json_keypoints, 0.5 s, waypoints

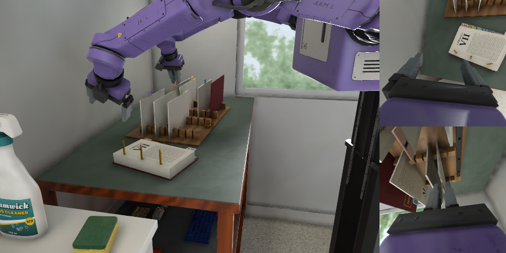R 530 -506 173, -16 -44 -88, 94 -34 0, 15. L 688 52 209, 21 -62 -76, -87 24 -44, 94. Base. Camera 464 862 436, 1 -94 -34, -100 0 -1
{"right": {"points": [549.2, -453.6, 279.2, 513.9, -500.4, 173.1, 546.8, -512.3, 173.1]}, "left": {"points": [662.1, 125.9, 299.7, 638.5, 65.6, 183.7, 737.1, 38.2, 233.8]}, "base": [0.0, 0.0, 0.000]}

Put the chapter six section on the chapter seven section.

{"right": {"points": [548.4, -458.3, 231.2, 519.8, -507.7, 125.2, 538.6, -514.4, 125.1]}, "left": {"points": [662.4, 125.7, 299.4, 638.7, 65.4, 183.5, 737.4, 38.0, 233.6]}}
